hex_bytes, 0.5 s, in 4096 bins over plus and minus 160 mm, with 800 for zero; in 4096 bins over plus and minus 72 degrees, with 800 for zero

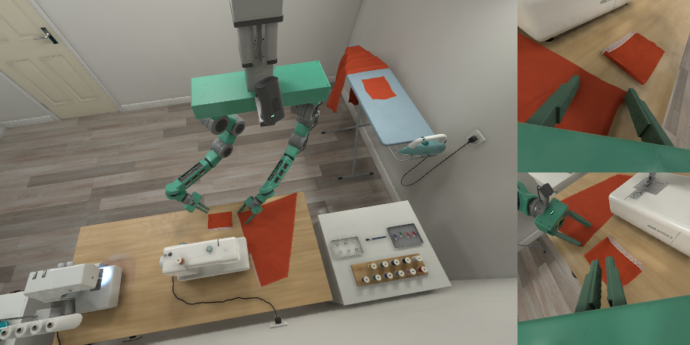R -351 1256 411, 75 58 -32, -40 0 -92, 10. L -158 1362 404, -66 56 -50, -60 0 80, 79. Base. Camera 1377, -3 88 47, 100 4 0

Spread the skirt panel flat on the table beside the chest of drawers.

800800800800800800E6B95F7C36937ED7DB8113AB800800800
